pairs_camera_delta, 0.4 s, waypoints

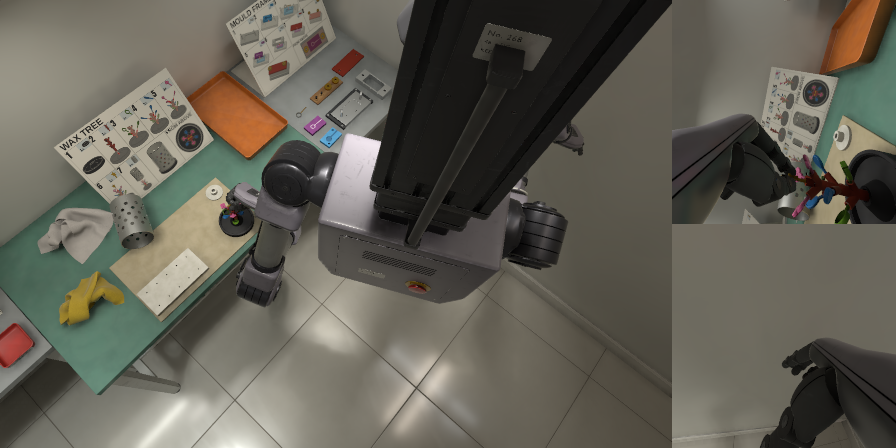R 673 -241 1392, -1 34 94, 95 -29 12, 96, tips 15 -12 123, 26 105 124, 5 106 125, -16 106 122, -40 102 103. L -331 -62 1419, -75 39 53, 51 86 9, 0, tips 14 -37 125, 21 -50 126, 5 -44 67, -12 -41 59, -27 -39 53. Base. Camera 1432, 4 -39 -92

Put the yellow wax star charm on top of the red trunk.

R: position x=+0 y=+0 z=+0 | L: position x=+0 y=+4 z=+7 thumb thumb_x=+2 thumb_y=-7 thumb_z=-3 index index_x=-1 index_y=+4 index_z=-1 middle middle_x=+0 middle_y=+0 middle_z=+0 ring ring_x=+0 ring_y=+0 ring_z=+0 little little_x=+0 little_y=+0 little_z=+0
